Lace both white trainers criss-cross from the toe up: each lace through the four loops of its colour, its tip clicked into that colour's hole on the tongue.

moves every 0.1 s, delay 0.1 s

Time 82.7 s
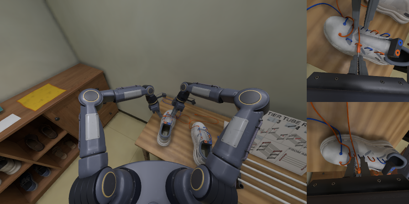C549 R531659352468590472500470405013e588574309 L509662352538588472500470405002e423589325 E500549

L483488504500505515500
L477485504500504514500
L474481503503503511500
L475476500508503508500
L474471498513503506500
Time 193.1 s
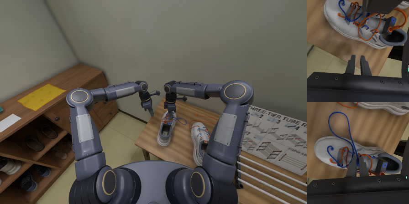C549 R526656346507595470500470405007e573568313 L495656351531591471499470405013e416585321 E500549

R501500499
L500499499
hold
R500499499500501500500 L500499499
R499499499 L505501497500500498500
R497499499500502501500 L510503495500499496500
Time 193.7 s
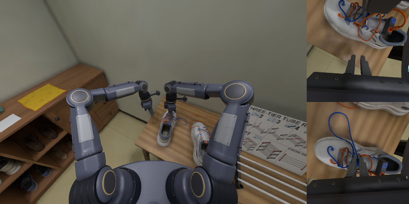C549 R527656346506595470500470405007e573568313 L495656351531591471499470405013e416585321 E500549

R495501499500503504500 L516505493500498494500
R495502499500503506500 L520505492500498492500
R494503498500503509500 L522505492500497491500
R493503498500503510500 L522505492500497491500
R493502498500503510500 L521504492500497491500
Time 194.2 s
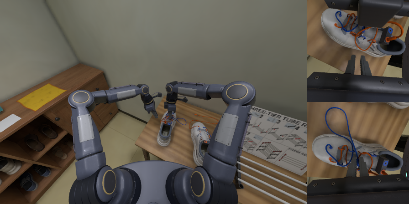C549 R524657346498595470498470405007e576569313 L503658348542587472499470405013e415589322 E500549

R493502498501502508500 L519504492500498492500
R494501498501502507500 L514503494500498494500
R495500499500502505500 L510502496500499496500
R497499500500501503500 L506501497
R499500499 L504500498500499498500
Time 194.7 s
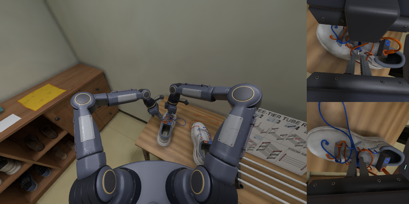C549 R521659346483594471498470405007e580570311 L512660345553581474499470405013e415593324 E500549

hold
hold
hold
L500500499500500500487
hold
hold
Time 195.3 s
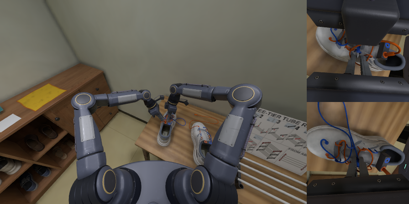C549 R521659346482594471498470405007e581570311 L513661345554580474499470405013e414593324 E500549

hold
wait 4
R500499500500500500510
R500499500500500500506e501504502
Re502504501
hold
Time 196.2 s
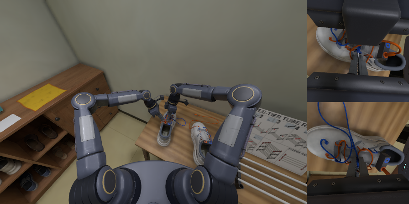C549 R521659346482594470499469405007e581571311 L513661345554580474499470405002e414593324 E500549

hold
hold
R503497499500501501500 L498499500501501501500
R510492500500502504500 L494499500501501503500
R516491501500502507500 L492498499500501505500
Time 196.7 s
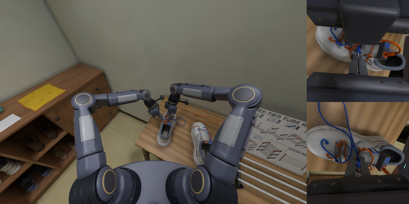C549 R522658346482594470498470405013e582571311 L513660345554580474499470405002e415593324 E500549

R519495499501502509500 L490497499500502508500
R515500498500502508500 L490496500500503510500
R512501497500502506500 L489494501500504512500e515490502
R506501498500501504500 L488493501500505514500
L486491502500505515500
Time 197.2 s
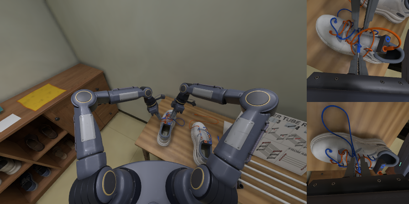C549 R529656346469591472499470405013e591571305 L508659345540587472499470405002e418588323 E500549

R500500499 L483488503501505515500
L477485504501504514500
L474481503503503511500
L474476502508503508500
L474472499513503506500
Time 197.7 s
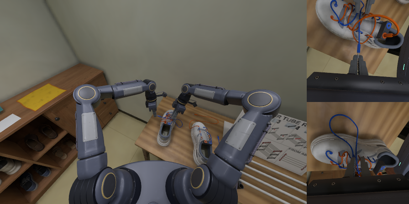C549 R530657346467590472499470405013e592572304 L498652347516595472499471404002e425579321 E500549

L472467499517503506500
L468464499516504506500e481468470
L463463500514504505500
L459464502511504502500
L456464503510504500500
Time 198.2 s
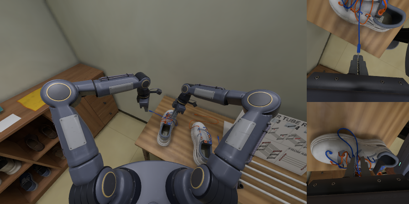C549 R530657346467590472499470405013e592572305 L482636348505600496495496400002e415562307 E500549

L454463503508504500500
L454464502507504500500
L455464502507505500500e481486460
L455464502508505500500e484487459
L455465503508504500500
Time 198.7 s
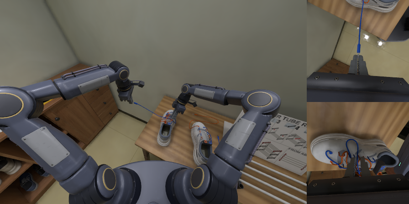C549 R530657346467590472499470405013e592572305 L459617349505599511487512402002e404552285 E500549

L456465503507503500500
L463470502506503500500
L474479501
R502493501 L484487500
R506483504
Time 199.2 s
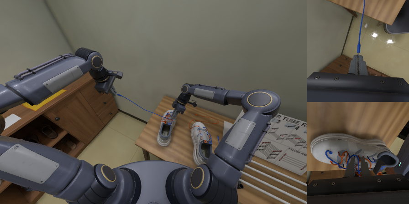C549 R530657346467590472499470405013e592572305 L440602351507597522482523404002e401546268 E500549

R510471508e502493493 L498498499
R514462510e501492492
R513467509
R506482504
hold
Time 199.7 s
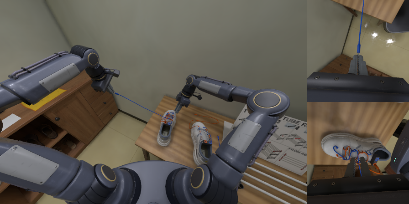C549 R535643350467590472499470405013e592568301 L438600351506597522482522404002e401546267 E500549

hold
hold
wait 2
L500500498
hold
hold
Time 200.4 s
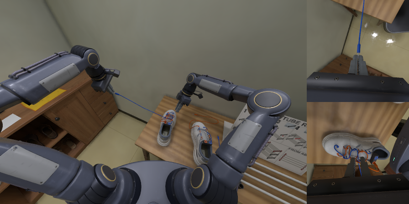C549 R535642350467590472499470405013e592567301 L438600351506597522482522404002e401546267 E500549

hold
R501499498501499501500 L507502503500499499500
R501499498502496502500 L515505507499497497500
R502499497504492503500 L527509514498494496500
R503499495505489503500 L538513519497491494500
R504498494506487504500 L545515523497490493500
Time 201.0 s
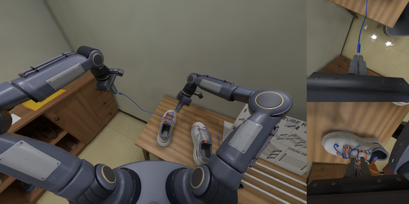C549 R536642350467590472505472404013e593567301 L444603355509598520487521403002e401548274 E500549

R503497494507486505500 L547516524497489492500e511519547
R503497494507486505500 L548517524497489492500e516520547
R504498493507486504500 L547518523497488493500e520519543
R504498494506487504500 L542518519497487494500
R503497494507486505500 L537519515497486494500
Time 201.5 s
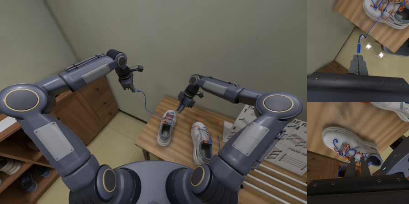C549 R538641347466591475530485406013e596567297 L468611367517597516508515402002e407557297 E500549

R503498494507486505500e509505495 L531522510497484495500
R503498493507486504500 L527523506498482495500
R503498493506486504500 L525524504498481496500
R503497494507486504500 L524525503498481496500
R504498494507486504500 L524525503497481496500
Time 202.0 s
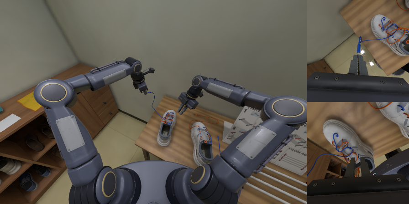C549 R539640344465591477553499415013e600568293 L484623373521596517538508408002e417562307 E500549

R503498494507486504500 L523524503497481496500
R503498494507486504500 L521525502498481496500
R503497494507487503500e508505495 L518527499498482497500
R503497493507486503500e508505494 L513530496499481498500
R503498494507486503500 L508531493499481499500
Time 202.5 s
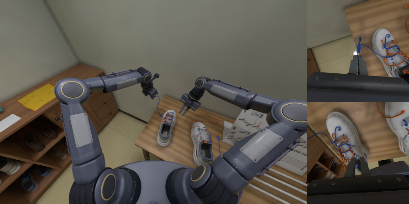C549 R541639342464591480572514432013e604569289 L496637374521596520567501426002e425564313 E500549

R503498494507486504500 L505533491500480499500
R503497494507486504500 L503533490500481500500e513502505
R503498494507486503500 L502534488501482500500e513502505
R503498494507486503500 L501535485501484499500
R503498494507486503500 L499535481502487499500
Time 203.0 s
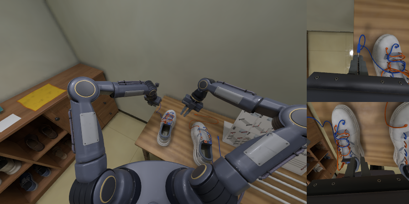C549 R543639339463591482585526455013e607570285 L499655370514596525588500452002e432565315 E500549

R503498493507486503500 L497535478503490499500
R502498493507486503500 L496535476504493499500
R503498494507486503500e508507494 L495534475503495498500
R503497494508486503500e508508494 L495531476502496499500
R503497494508486503500 L495526480502497499500
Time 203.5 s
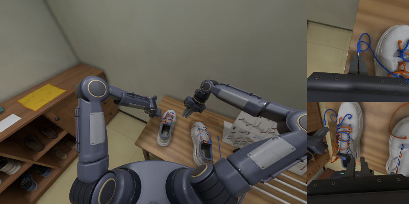C549 R545638337462591484592535481013e611572282 L498673360511594532594500467002e441564315 E500549

R502498494507486503500 L497519486e511504503
R502498494507486502500 L497514490
R502498494507486502500 L497508494
R503497493508486502500 L498504496500500500526
R503498493508486503500 L499502498
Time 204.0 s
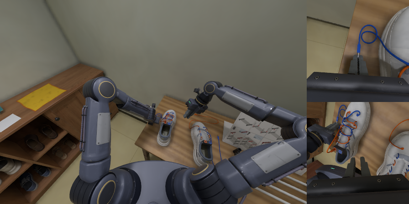C549 R547637334461591487591540510013e614574278 L496683353511593534595500470002e446565316 E500549

R503498494508486502500 L499500499
R503498494507486502500e507510496 L499496499
R502497494507486502500 L499492500499500500500
R502498494507486502500 L500491503494500502500
R502498494508486502500 L501492506489499504500
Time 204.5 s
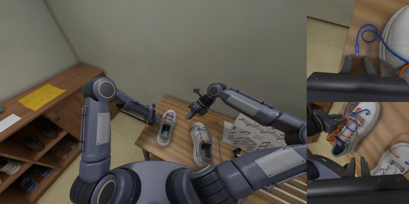C549 R549636331460591489583541537013e617578274 L496682353511594533595500470028e446564316 E500549

R503498494508486502500 L502495507485500505500
R503497494508486502500 L502496507484500505500
R503497494507486502500 L502497507483500505500
R502498494507486502500e506512497 L502496507482500505500
R502498494507487501500e506512496 L502496507482500505500
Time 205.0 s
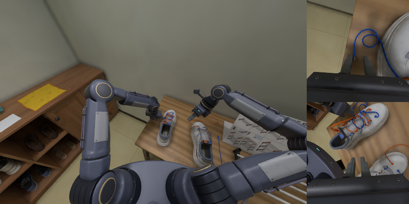C549 R550635329459591492569537562013e621582270 L497680357502600509596500470028e441573322 E500549

R502498494507488501500 L502496507483500505500
R502498495506490501500 L501496505486500505500
R500498497504493501500 L501497503490501504500
R499499498 L500498501494500502500
R499499498
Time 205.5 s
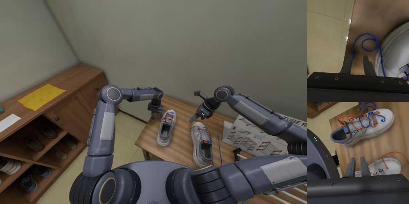C549 R552634327458591494555530578013e623586268 L498678360494598482595500470028e446585327 E500549

L499499500500500500500
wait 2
L499500499
hold
R498499499
hold
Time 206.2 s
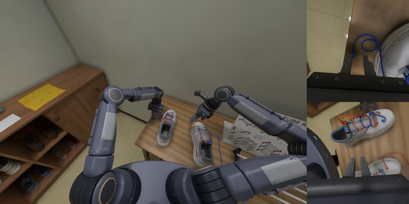C549 R552634326458591494554530578013e623586268 L499678360494598480595500470028e447586327 E500549

hold
L499499499
hold
L497501499500499500489
L494503500500496500500
L492507501501493500500
L491510501501492500500
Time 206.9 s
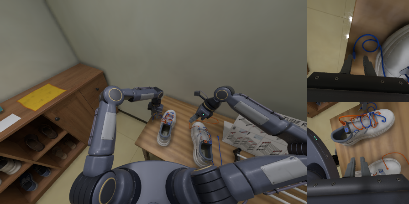C549 R551634326458591494554530578013e623586268 L498678360494598480596500472027e447586328 E500549

L493511500500495499500
L496510500500497499500
L499508500500499500500
L500504499
L499502499
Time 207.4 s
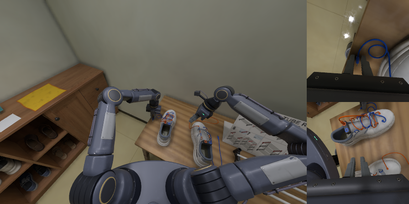C549 R551634326458591494554530578013e623586268 L495684361496598480598500480017e445588328 E500549

hold
L499500499500500500483
hold
hold
hold
hold
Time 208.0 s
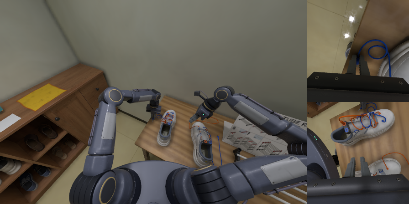C549 R551634326458591494554530578013e623586268 L495684361496598480598500480007e445588328 E500549

L499495498499498500500
L499487497499495500500
L499477496498490500500
L499471493497486500500
L500470490498483501500e491483493
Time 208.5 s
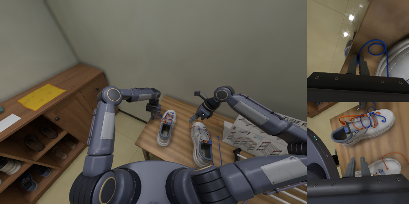C549 R551634326458591494554530578013e623586268 L495679360497597478599500487007e444585327 E500549

L501472488501482501500
L502476486502482501500
L502479486503482501500
L502479485503481501500
L502479485503481501500
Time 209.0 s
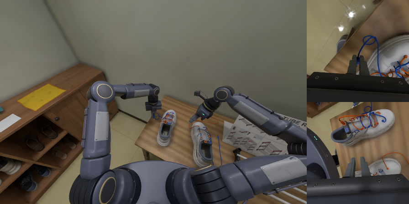C549 R551635326458591494554530578013e623586268 L496666354503598479598501519007e440574322 E500549

L502479485502481501500
L502479485502482500500
L503479486502482501500
L504480487501482502500
L509484490500484505500
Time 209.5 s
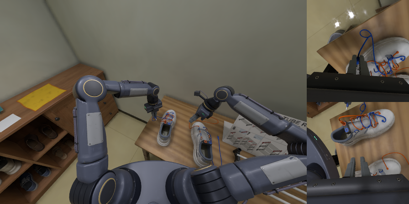C549 R551634326458591494554530578013e623586268 L498656347507599485587501550007e438562313 E500549

L513488493499486508500
L518491496498488512500e531503504
R499500499 L520493498497489514500
R498504500 L522494499498489514500
R497510500 L522495498498489514500
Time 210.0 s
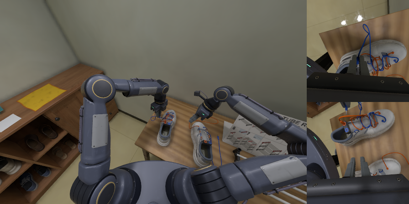C549 R551635326458591494554530578013e623586268 L505650345495598483570516570007e450560312 E500549

R495518500 L521497496499491513500
R493526500e502513508 L520502495500493510500
R492529501501499500500e502516510 L517507493500496506500
R493528501e501515510 L513510492
R495521500e501511507 L507509493
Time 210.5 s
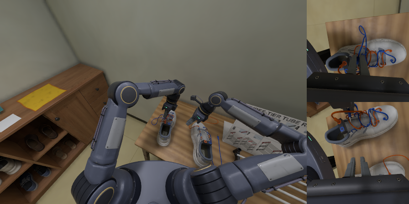C549 R549645327458591494554530579013e623591271 L516650343478595479554530579007e469566313 E500549

R496514499e500507505 L504506495
R497506500e500504503 L501502497
hold
R499499499
hold
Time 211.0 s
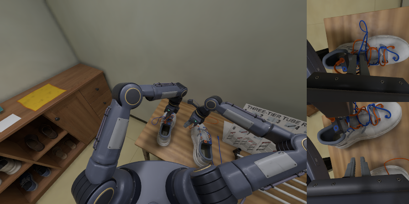C549 R547652328458591494554530579013e624594273 L519653341478595479554530579007e471568313 E500549

hold
hold
hold
L498499500
hold
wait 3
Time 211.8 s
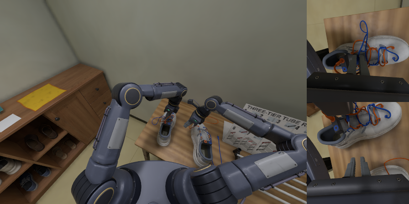C549 R548652328458591494554530579013e624594273 L519653341478595479554530579007e471568313 E500549

R494501501501500501500 L501501498500499499500
R489503503502501503500 L502502498499498498500
R483504504504502505500 L503503497498498497500
R479505505505503506500 L503502496497498495500
R476505505505503507500 L503503494495497493500
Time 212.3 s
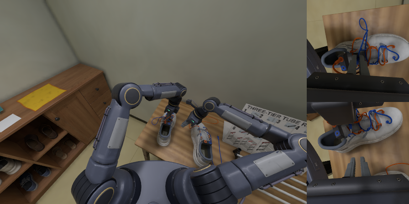C549 R543654329454589498554530579013e624596274 L520654341481595477553530579007e470568314 E500549

R475505506505503507500e501517508 L503503494494496491500
R477505506505502507500e501517507 L504503495494497492500
R481504505505502506500e500514506 L504501495496498493500
R486503503503502505500e500510504 L504501495497498495500
R489501502502502504500 L504500495497498496500
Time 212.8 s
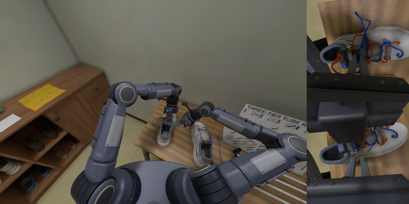C549 R532657332444583507553529579013e624603277 L522656338495595468553530579007e465570317 E500549

R493501502502501502500 L502500497498499497500
R495500501
hold
R498500499500500501500
hold
